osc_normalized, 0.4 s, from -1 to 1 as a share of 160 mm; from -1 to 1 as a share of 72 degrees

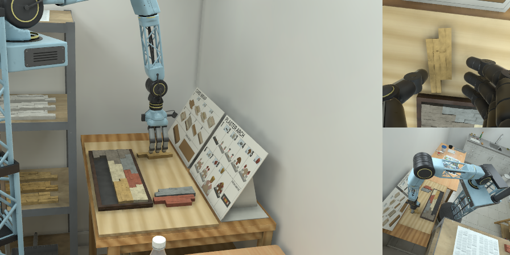R 683 -11 80, 4 1 -100, -45 -89 -3, 66, tips 0 -45 176, 30 44 178, 0 44 178, -30 43 178. Camera -619 -1418 870, 69 63 -34, 69 -72 8

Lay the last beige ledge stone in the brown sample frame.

[0.081, 0.044, -0.040, -0.005, 0.029, 0.045, 0.13, 0.000, 0.000, 0.000, 0.000, 0.000, 0.000, 0.000, 0.000, 0.000, 0.000, 0.000, 0.000]
